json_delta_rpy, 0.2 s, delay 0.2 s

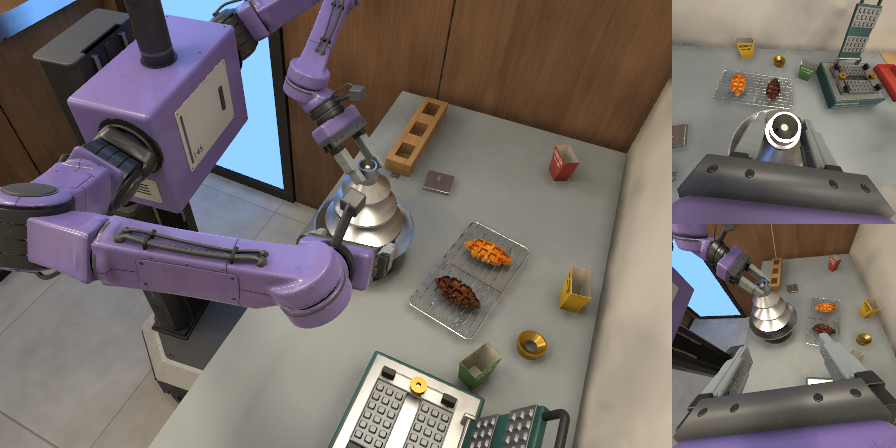R 523 -272 371, 2 79 -61, 100 1 4, 94. L 470 1 266, 70 -30 -64, -40 -92 0, 47. Base. Camera 643 -727 956, -20 63 -75, 95 31 0

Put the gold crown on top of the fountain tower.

{"left": {"position": {"x": -2.3, "y": 1.1, "z": 3.3}, "grip": 0.75}}
